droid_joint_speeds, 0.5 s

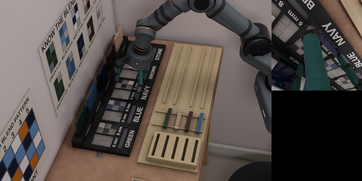R joints 52 -48 39 94 -16 38 97, 628 -167 53, 23 -7 -97, -93 26 -24, 117. Torso joints 748. Base. Camera 562 1156 1309, 3 -71 -70, -100 2 -6

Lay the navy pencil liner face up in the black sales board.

[0.00, 0.01, 0.04, 0.00, 0.01, -0.04, 0.00, 0.11, 0.000, 0.000, 0.000, 0.000]
